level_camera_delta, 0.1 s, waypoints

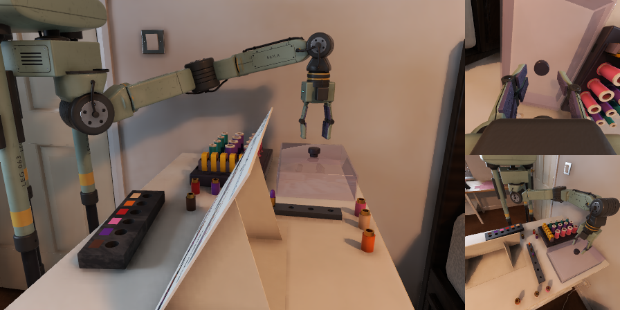R 243 230 1014, 0 100 0, -100 0 -8, 56. Base. Camera 377, 0 28 96, 100 1 0

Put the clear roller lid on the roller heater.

R506506498500500499500 B499500500
